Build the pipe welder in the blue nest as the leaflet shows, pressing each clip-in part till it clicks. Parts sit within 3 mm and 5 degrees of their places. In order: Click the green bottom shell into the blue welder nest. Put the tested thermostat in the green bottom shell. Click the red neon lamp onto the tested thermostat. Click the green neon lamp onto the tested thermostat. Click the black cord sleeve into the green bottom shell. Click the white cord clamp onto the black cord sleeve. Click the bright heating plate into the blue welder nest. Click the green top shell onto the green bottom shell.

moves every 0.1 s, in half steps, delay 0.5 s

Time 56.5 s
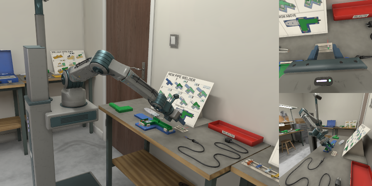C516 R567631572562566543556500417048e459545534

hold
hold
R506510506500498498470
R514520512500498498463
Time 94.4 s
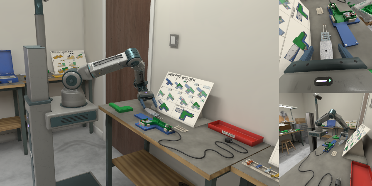C516 R525634646535559427410500456085e490546621

hold
R500500500
hold
hold
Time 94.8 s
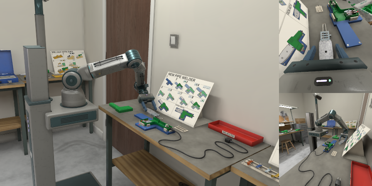C516 R526640643535559427410500456068e491549620

hold
R500500500500500500468
hold
hold
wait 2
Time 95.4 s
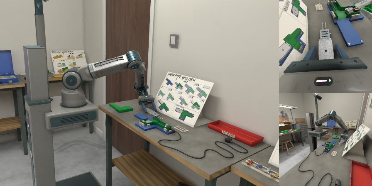C516 R526641643535559427410500456068e491550621

hold
R500488498
R498472496e496482486
R494452484500498500500e492464474
R490440466500496500500e486446460
R485446446500492500500e483438448
R477464426498490500500e481444438
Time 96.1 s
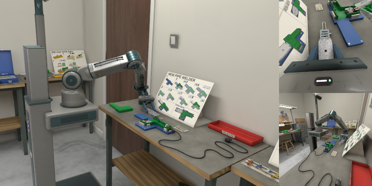C516 R526641643535559427410500456050e491550620

R475482414498490500500
R473494412500490500500
R473502416500490500500
R475508424500492500500e487480448
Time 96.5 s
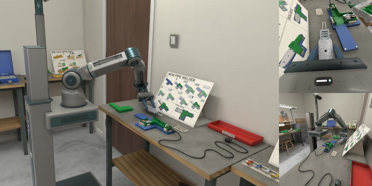C516 R525631638537559428411500454050e489540612

R483514446500494500500
R490516470
R496512490
R498504498
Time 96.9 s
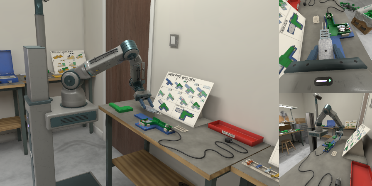C516 R519628621543559432415500447050e484530599

hold
hold
hold
hold
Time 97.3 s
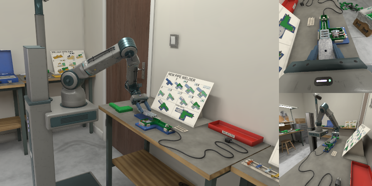C516 R516631611546559433417500444050e484530594

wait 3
R500502504498500500500
R498506506
R498512506498498498500
R500516502
R500520500
R500520500
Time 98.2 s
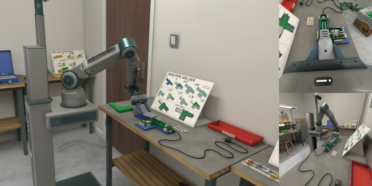C516 R516632611546559433417500444050e484530594

R500520500
R500520500
R500520500
R500520500
